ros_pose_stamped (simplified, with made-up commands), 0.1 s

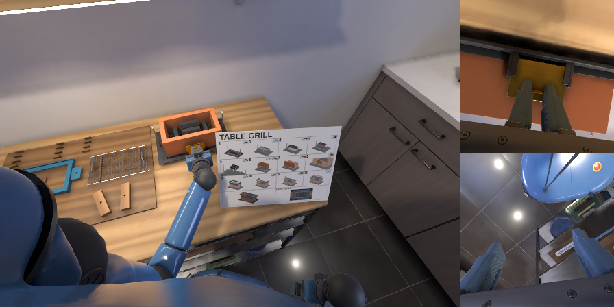R 175 -214 870, 0 0 -100, 0 100 0, 94. L 576 281 932, 78 47 -41, -52 86 -1, 17. Base. Camera 102 17 1620, 57 14 -81, 24 -97 0
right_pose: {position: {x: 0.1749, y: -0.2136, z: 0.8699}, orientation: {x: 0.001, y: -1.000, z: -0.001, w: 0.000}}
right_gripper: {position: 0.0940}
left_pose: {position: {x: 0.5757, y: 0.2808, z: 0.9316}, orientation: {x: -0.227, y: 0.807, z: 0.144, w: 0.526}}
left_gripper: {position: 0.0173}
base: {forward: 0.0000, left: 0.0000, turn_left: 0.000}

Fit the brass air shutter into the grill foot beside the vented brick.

right_pose: {position: {x: 0.1748, y: -0.2137, z: 0.8699}, orientation: {x: 0.001, y: -1.000, z: -0.001, w: 0.000}}
left_pose: {position: {x: 0.5758, y: 0.2808, z: 0.9263}, orientation: {x: -0.227, y: 0.807, z: 0.144, w: 0.526}}
left_gripper: {position: 0.0086}
base: {forward: 0.0000, left: -0.0001, turn_left: 0.000}
